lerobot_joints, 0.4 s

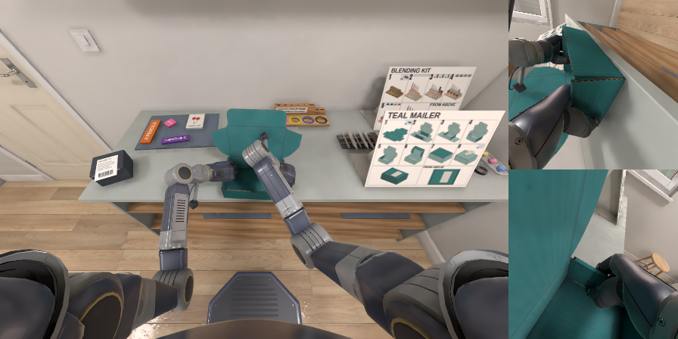R joints -21 35 -11 72 -32 -115 112, 516 -117 19, 18 2 -98, -2 -100 -2, 3, tips 18 40 122, 22 58 125, 4 58 124, -12 58 121, -27 58 108. L joints 2 13 2 94 42 -72 -110, 540 113 25, 69 -1 -72, 2 100 0, 4, tips 15 -40 122, 19 -58 124, 3 -59 125, -12 -60 121, -27 -61 109. Torso joints 553. Base. Head 0 52. Camera 107 0 607, 61 0 -79, 0 -100 0
{"right_j1.pos": -21.2, "right_j2.pos": 35.2, "right_j3.pos": -10.6, "right_j4.pos": 72.4, "right_j5.pos": -32.3, "right_j6.pos": -115.0, "right_j7.pos": 112.4, "right_grip.pos": 3, "right_thumb_x.pos": 18.1, "right_thumb_y.pos": 39.9, "right_thumb_z.pos": 121.7, "right_index_x.pos": 21.6, "right_index_y.pos": 58.0, "right_index_z.pos": 124.6, "right_middle_x.pos": 4.2, "right_middle_y.pos": 58.1, "right_middle_z.pos": 124.4, "right_ring_x.pos": -12.1, "right_ring_y.pos": 58.4, "right_ring_z.pos": 120.8, "right_little_x.pos": -27.4, "right_little_y.pos": 58.2, "right_little_z.pos": 108.4, "left_j1.pos": 1.5, "left_j2.pos": 13.3, "left_j3.pos": 2.2, "left_j4.pos": 94.3, "left_j5.pos": 42.2, "left_j6.pos": -72.4, "left_j7.pos": -110.2, "left_grip.pos": 4, "left_thumb_x.pos": 14.7, "left_thumb_y.pos": -40.4, "left_thumb_z.pos": 122.4, "left_index_x.pos": 18.9, "left_index_y.pos": -58.4, "left_index_z.pos": 124.4, "left_middle_x.pos": 3.5, "left_middle_y.pos": -59.4, "left_middle_z.pos": 124.6, "left_ring_x.pos": -12.3, "left_ring_y.pos": -59.9, "left_ring_z.pos": 121.1, "left_little_x.pos": -27.2, "left_little_y.pos": -60.8, "left_little_z.pos": 108.7, "t1.pos": 552.5, "forward.pos": 0.0, "left.pos": 0.0, "turn_left.pos": 0.0, "pan.pos": 0.0, "tilt.pos": 52.0}

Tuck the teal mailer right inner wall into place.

{"right_j1.pos": -20.2, "right_j2.pos": 34.2, "right_j3.pos": -8.5, "right_j4.pos": 75.6, "right_j5.pos": -29.1, "right_j6.pos": -113.9, "right_j7.pos": 111.3, "right_grip.pos": 0, "right_thumb_x.pos": 21.0, "right_thumb_y.pos": 67.4, "right_thumb_z.pos": 107.0, "right_index_x.pos": 19.7, "right_index_y.pos": 37.3, "right_index_z.pos": 115.4, "right_middle_x.pos": 4.9, "right_middle_y.pos": 46.4, "right_middle_z.pos": 119.1, "right_ring_x.pos": -11.5, "right_ring_y.pos": 55.2, "right_ring_z.pos": 119.4, "right_little_x.pos": -27.4, "right_little_y.pos": 57.9, "right_little_z.pos": 108.3, "left_j1.pos": 1.4, "left_j2.pos": 13.0, "left_j3.pos": 2.1, "left_j4.pos": 93.9, "left_j5.pos": 42.3, "left_j6.pos": -71.8, "left_j7.pos": -110.4, "left_grip.pos": 1, "left_thumb_x.pos": 21.1, "left_thumb_y.pos": -71.6, "left_thumb_z.pos": 105.3, "left_index_x.pos": 19.9, "left_index_y.pos": -40.5, "left_index_z.pos": 117.0, "left_middle_x.pos": 4.2, "left_middle_y.pos": -51.2, "left_middle_z.pos": 120.6, "left_ring_x.pos": -11.9, "left_ring_y.pos": -55.1, "left_ring_z.pos": 119.3, "left_little_x.pos": -27.3, "left_little_y.pos": -61.5, "left_little_z.pos": 108.6, "t1.pos": 552.1, "forward.pos": 0.1, "left.pos": 0.1, "turn_left.pos": 0.0, "pan.pos": -0.1, "tilt.pos": 52.0}
